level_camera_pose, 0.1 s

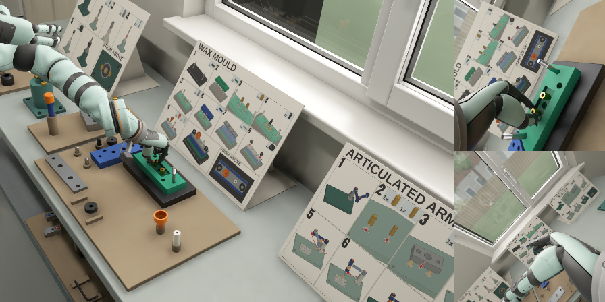R -304 326 782, -8 17 98, 92 40 1, 81, tips 13 -10 103, 18 89 104, 3 90 105. L -113 764 984, -5 97 22, -89 6 -45, 2, tips 13 -28 104, 14 -49 105, 5 -37 58. Camera 827, 5 59 81, 100 -9 0
R424581446492517598592540501081t500500500i500500500m500500500 L472691496495597522411506455002t500500500i500500500m500500500

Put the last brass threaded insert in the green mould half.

L472691496495597522411506455000t500498500i500503499m500500501
